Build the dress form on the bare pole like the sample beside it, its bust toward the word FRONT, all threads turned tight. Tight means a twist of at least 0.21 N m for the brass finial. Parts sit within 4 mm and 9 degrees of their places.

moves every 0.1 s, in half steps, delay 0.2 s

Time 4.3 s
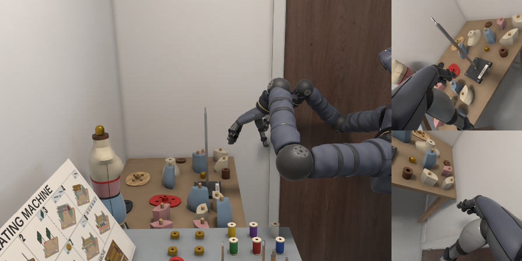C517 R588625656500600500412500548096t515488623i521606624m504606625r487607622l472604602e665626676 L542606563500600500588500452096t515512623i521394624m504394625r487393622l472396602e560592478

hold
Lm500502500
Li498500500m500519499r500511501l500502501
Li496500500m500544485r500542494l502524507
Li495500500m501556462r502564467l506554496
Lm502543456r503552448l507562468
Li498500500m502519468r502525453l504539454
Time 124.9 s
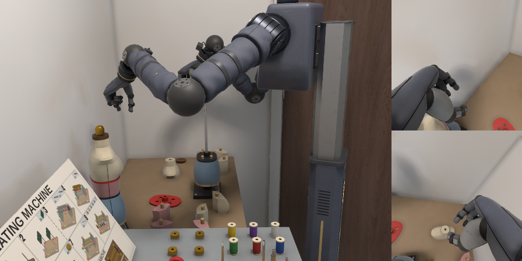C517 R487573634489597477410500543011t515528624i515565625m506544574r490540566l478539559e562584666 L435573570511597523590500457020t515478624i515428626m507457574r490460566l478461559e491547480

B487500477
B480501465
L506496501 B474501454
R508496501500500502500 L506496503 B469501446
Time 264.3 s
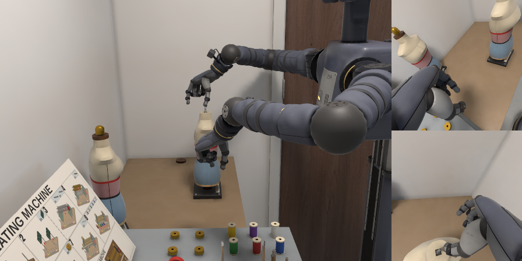C517 R494581610482595473417500556043t514507624i515587625m507544574r490540566l479539560e580549668 L511603507516597520580500441010t514471624i515435626m506456574r490460566l479461560e560549412

R479568572515484494500
R481572570515484494500
R481572570515484494500
R483570570515484494500
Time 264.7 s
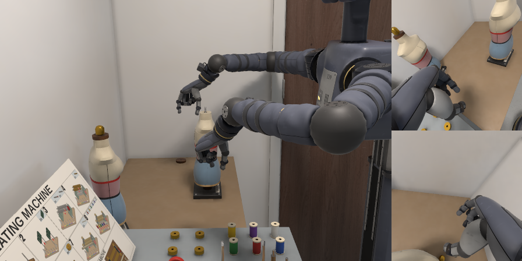C517 R488595626491598481411500545043t514507624i515587625m507544574r490540566l479539560e583551669 L511603507515597520580500441010t514471624i515435626m506456574r490460566l479461560e560549412

R483570570515484494500
R483570570515484496500
R483570568515484496500
R483570568517484496500
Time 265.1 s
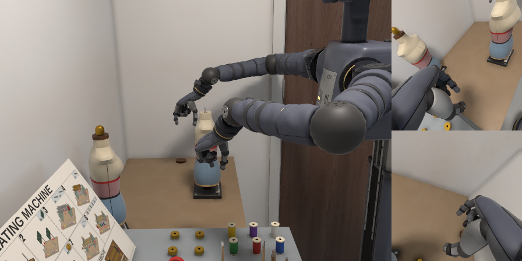C517 R484611643498600491406501533043t514507624i515587625m507544574r490540566l479539560e583554669 L511603507515597520580500441010t514471624i515435626m506456574r490460566l479461560e560549412

R483570570516484498500e481514491
R483570570514484498500e479512491
R485570571516484498500
R485570567516484498500
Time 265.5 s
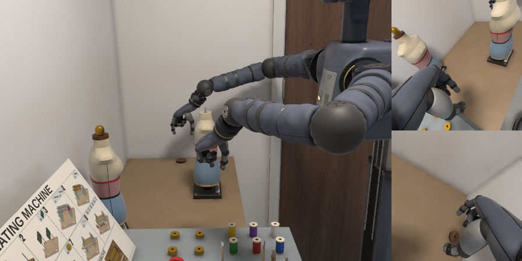C517 R481627658501600503402501521043t514507624i515587625m507544574r490540566l479539560e580558667 L511603507515597520580500441010t514471624i515435626m506456574r490460566l479461560e560549412

R486570563514486498500
R487564555514486500500
R490556543512488502500
R494546529510492501500
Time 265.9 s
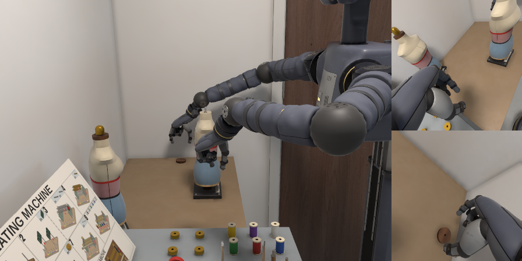C517 R477642673502599514400501510043t514507624i515587625m507544574r490540566l479539560e573564663 L511603507515597520580500441010t514471624i515435626m506456574r490460566l479461560e560549412

R498534518508494499500
R499522508
R500510502502498500500
hold
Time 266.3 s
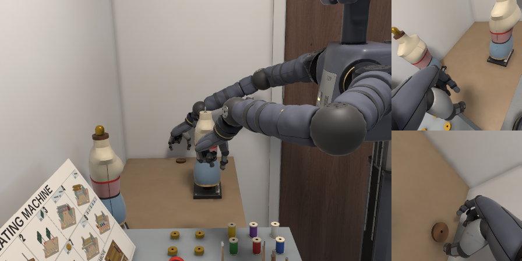C517 R476651679501598520400501504043t514507624i515587625m507544574r490540566l479539560e570569659 L511603507515597520580500441010t514471624i515435626m506456574r490460566l479461560e560549412

hold
hold
R500520502
R501540506t500501500i500499500
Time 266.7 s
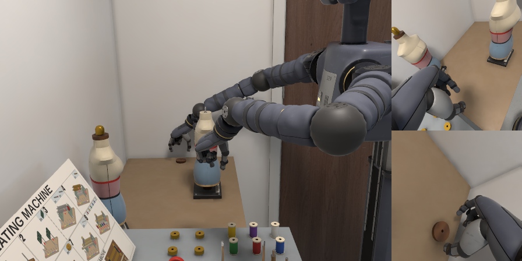C517 R476652679501598521400500503043t514507624i515587625m507544574r490540566l479539560e570569659 L511603507515597520580500441010t514471624i515434626m506456574r490460566l479461560e560549412

R501550506t501505500i501494500m500500499r500500499l500500499
R499548506t500502500i500497500m499500500r499500500l501500500
R499538506t500505500i500495500
R499526504t500499500i500501500m500500501r500500501
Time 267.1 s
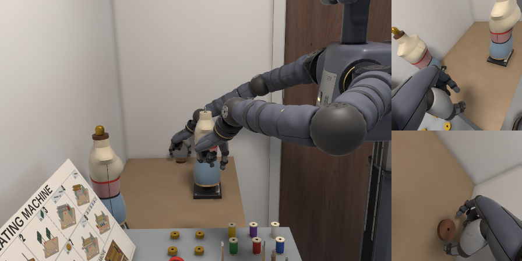C517 R476662681501598521400500503039t515510624i515583625m506544574r490540565l479539559e567575655 L511603507515597520580500441010t514471624i515434626m506456574r490460566l479461560e560549412

R500512502
hold
Ri500503500
Rt500504500i500496500
